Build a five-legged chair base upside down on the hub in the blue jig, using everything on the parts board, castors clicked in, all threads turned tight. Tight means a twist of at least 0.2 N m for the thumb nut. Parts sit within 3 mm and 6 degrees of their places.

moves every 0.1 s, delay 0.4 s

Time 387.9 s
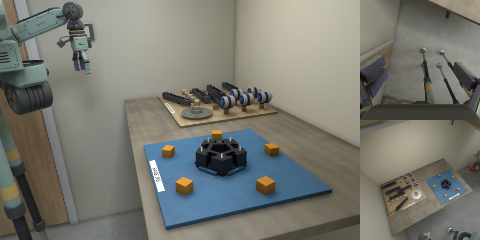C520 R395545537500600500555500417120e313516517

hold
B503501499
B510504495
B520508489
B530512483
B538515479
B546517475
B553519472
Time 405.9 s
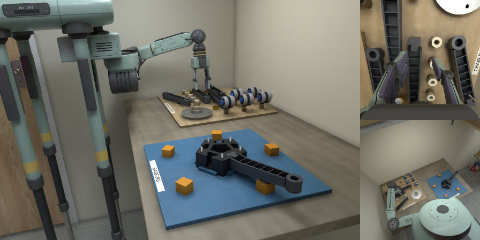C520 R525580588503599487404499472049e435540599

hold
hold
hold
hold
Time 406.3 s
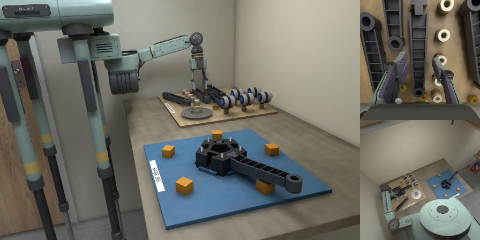C520 R523583604503599486404499474049e434543599

hold
R501503500500500500497
R501506500
R500511500500501499500
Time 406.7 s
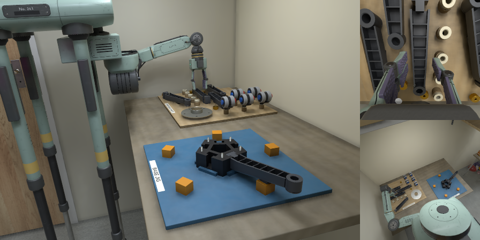C520 R523584605503599487404499474049e434543599

R500515500
R500516500
R500514500
R500510500
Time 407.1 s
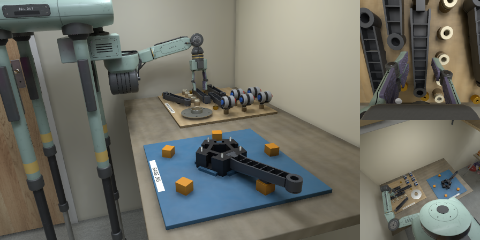C520 R523585605503599487403500474046e434544599

R500506500
hold
hold
hold
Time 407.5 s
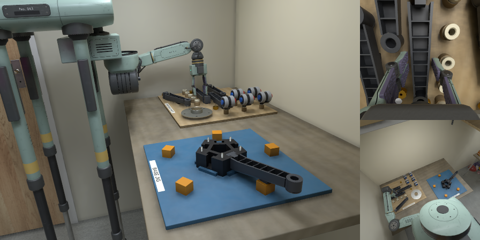C520 R523592605504599487403500475046e434548599

R500500500500499500460
R500500500500499500460
R500500500500500500460
R500500500500501500460
R500500500500500500465
hold
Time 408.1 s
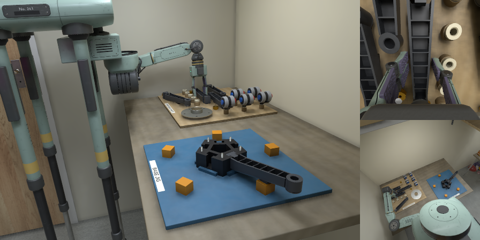C520 R523593605504599487403500474046e433549599

hold
hold
hold
hold
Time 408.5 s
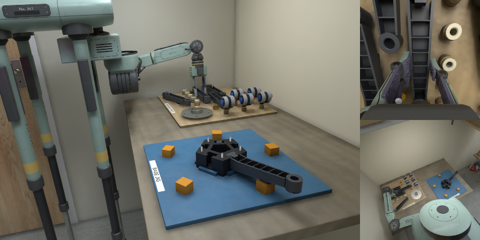C520 R523593605504599487403500474034e433549599

R500499500
R500496500e501494500
R500490500
R500483500
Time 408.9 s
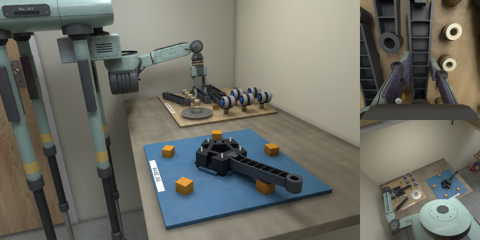C520 R523593605504599487403500474034e433549599

R500476497
R500473491500501500500e502482499
R501475480501502500500e499471497
R502479467501502500500e497471496
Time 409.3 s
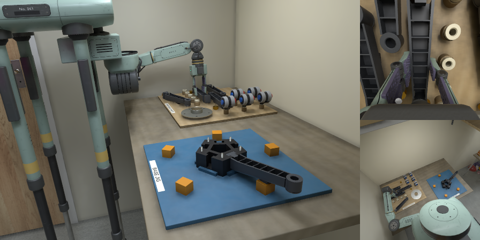C520 R523591605504599487403500474034e433547599

R501484454501503501500e501481497
R502488445501504501500e505490499
R503491439501504500500e510490499
R503491435501504500500e514489499
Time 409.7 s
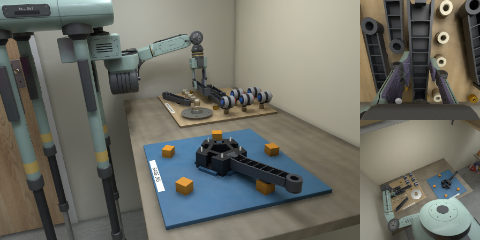C520 R524581601504599488403501475034e434539598

R502492435500504501500e520487498
R502493437500505501500e525486497
R503494436501505500500e530484495
R503496436501504500500e537490495
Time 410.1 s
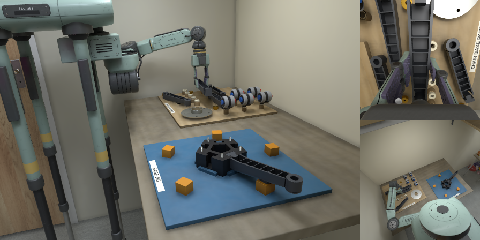C520 R525575577503600491402501480034e436532597

R503497436500504500500
R503497436500504500500
R503498435501505500500e549482482
R503499435501505500500e554486478
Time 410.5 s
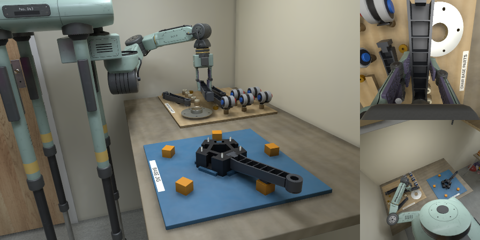C520 R526572549501600493401500487034e446525596

R503500436501504500500e561501476
R503501436501504500500e563504470
R503503435501504500500e560500462
R503503437501504500500e557505458
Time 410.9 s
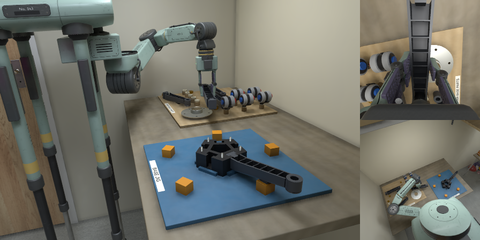C520 R527571521501600495400500494034e467519591

R503503441500504500500
R503504446500504500500
R502504459500503499500
R502502473500502499500
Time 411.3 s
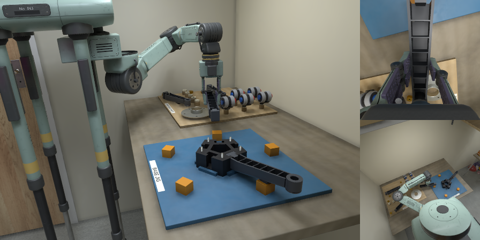C520 R528572492500600498400500500034e494518577

R502501486e510504488
Re506506495
R500500499
hold
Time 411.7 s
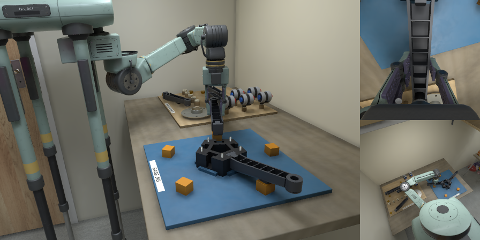C520 R529574469500600500400500505034e512518558

hold
R500501500
R500503501
R500505501
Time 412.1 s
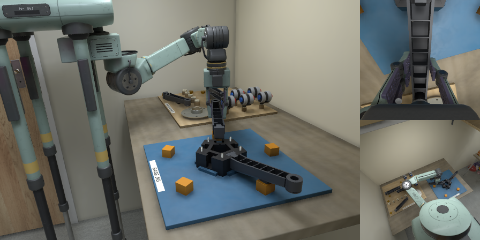C520 R530574465500600500400500506034e515520555

R500506500
R500507500
R500508500
R500511500
